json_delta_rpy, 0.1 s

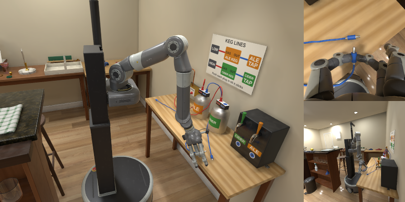R 484 -377 797, 44 -29 -85, -56 -83 -1, 7, tips 0 -17 157, 30 94 177, 0 13 160, -30 95 177. Base. Camera -102 -1112 1610, 28 84 -47, 95 -30 4

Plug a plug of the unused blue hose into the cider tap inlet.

{"arm": {"position": {"x": 0.3, "y": 0.5, "z": -3.9}, "rotation": {"roll": -1.1, "pitch": -1.2, "yaw": 1.4}, "grip": 0.00}}
